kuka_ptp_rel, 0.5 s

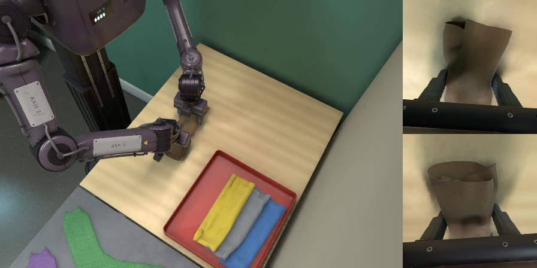R joints 31 20 -85 78 -44 -26 16, 285 43 817, -11 36 -92, -96 -29 0, 66. L joints -21 20 -27 98 -21 -69 -21, 259 137 815, 0 0 -100, 96 29 0, 69. Torso joints 938. Base. Camera 722 -386 1957, -30 38 -88, 76 64 2

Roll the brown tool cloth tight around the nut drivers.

R: PTP_REL {A1 -0.22, A2 0.33, A3 -0.09, A4 0.49, A5 0.29, A6 -0.17, A7 -0.03}
R: GRIP(63.2)
L: PTP_REL {A1 -0.45, A2 0.41, A3 -0.55, A4 0.45, A5 0.48, A6 0.44, A7 0.21}
L: GRIP(63.5)
